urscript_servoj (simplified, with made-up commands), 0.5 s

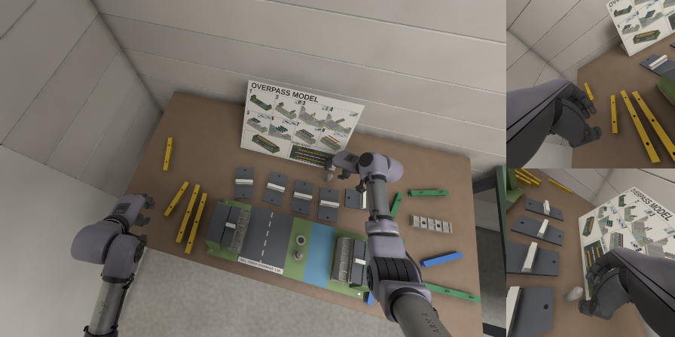R joints 18 15 68 45 -64 -59, 531 -318 85, 0 0 -100, 71 70 0, 38, tips 15 20 124, 23 74 125, 5 73 125, -11 40 66, -27 38 59. L joints -25 20 128 10 -64 13, 350 329 206, 0 0 -100, -100 0 0, 24, tips 15 -27 124, 22 -66 125, 5 -66 125, -11 -40 66, -27 -38 59. Torso joints 698. Base. Head 0 69. Camera 216 0 935, 36 0 -93, 0 -100 0
right: servoj([0.3107, 0.2594, 1.1802, 0.7872, -1.1151, -1.0240])
right: rq_move(153)
right: set_thumb([0.015, 0.020, 0.124])
right: set_index([0.023, 0.074, 0.125])
right: set_middle([0.005, 0.073, 0.125])
right: set_ring([-0.011, 0.040, 0.066])
right: set_little([-0.027, 0.038, 0.059])
left: servoj([-0.4385, 0.3454, 2.2264, 0.1799, -1.1211, 0.2261])
left: rq_move(192)
left: set_thumb([0.015, -0.027, 0.124])
left: set_index([0.022, -0.066, 0.125])
left: set_middle([0.005, -0.066, 0.125])
left: set_ring([-0.011, -0.040, 0.066])
left: set_little([-0.027, -0.038, 0.059])
set_torso([0.698])
set_base([0.000, 0.000, 0.0000])
set_head([-0.0015, 1.2000])

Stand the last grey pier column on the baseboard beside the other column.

right: servoj([0.3332, 0.2365, 1.0411, 0.8067, -1.0315, -1.1141])
right: rq_move(193)
right: set_thumb([0.015, 0.028, 0.124])
right: set_index([0.023, 0.066, 0.125])
right: set_middle([0.005, 0.063, 0.125])
right: set_ring([-0.012, 0.040, 0.065])
left: rq_move(191)
left: set_index([0.022, -0.067, 0.125])
left: set_ring([-0.012, -0.040, 0.065])
set_head([-0.0038, 1.2000])
